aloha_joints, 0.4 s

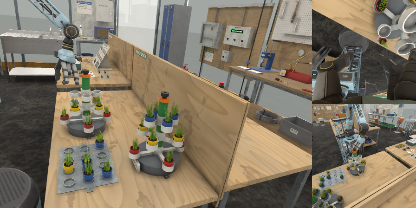R joints 0 13 -22 121 -1 60 66, 469 -173 1037, -27 -1 -96, 4 -100 0, 59, tips 0 -42 176, 30 125 157, 0 40 178, -30 125 157. Torso joints 475. Camera -14 -1368 1408, 69 62 -37, 69 -72 10
[-0.008, 0.235, -0.392, 2.119, -0.019, 1.053, 1.158, 0.39, 0.000, -0.042, 0.176, 0.030, 0.125, 0.157, 0.000, 0.040, 0.178, -0.030, 0.125, 0.157, 0.475]

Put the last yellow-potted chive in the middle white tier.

[0.136, 0.226, -0.516, 2.203, 0.009, 1.000, 1.181, 0.39, 0.000, -0.043, 0.176, 0.030, 0.125, 0.157, 0.000, 0.041, 0.178, -0.030, 0.124, 0.157, 0.475]
